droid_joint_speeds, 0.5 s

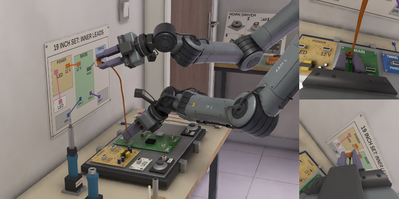R joints 44 -4 -58 77 37 -58 -46, 692 90 340, 92 10 -38, 39 -37 84, 23. L joints 29 8 -57 72 15 -50 -139, 637 12 78, 75 -7 -66, -8 -100 1, 23. Torso joints 469. Base. Camera 169 1344 645, 27 -91 -30, -96 -28 0

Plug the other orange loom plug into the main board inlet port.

[0.00, 0.00, 0.00, 0.01, 0.00, 0.00, 0.00, 1.00, -0.01, 0.00, -0.02, -0.03, 0.01, 0.03, 0.01, 1.00, -0.001, 0.000, 0.000, 0.000]
